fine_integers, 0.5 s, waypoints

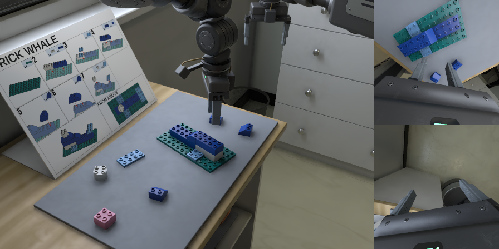R 619 -204 125, 0 0 -100, -59 -81 0, 110. L 415 167 86, 0 0 -100, 88 -47 0, 46. Base. Camera -245 713 637, 68 -47 -56, -57 -82 0
61922,-20386,12502,29881,-9681,-38,11000,41500,16715,8635,26957,16091,-31,4645,0,0,0

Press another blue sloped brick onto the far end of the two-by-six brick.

61904,-20371,12542,29895,-9539,40,11000,46084,12151,7943,18290,25535,-57,4645,-3,0,-2
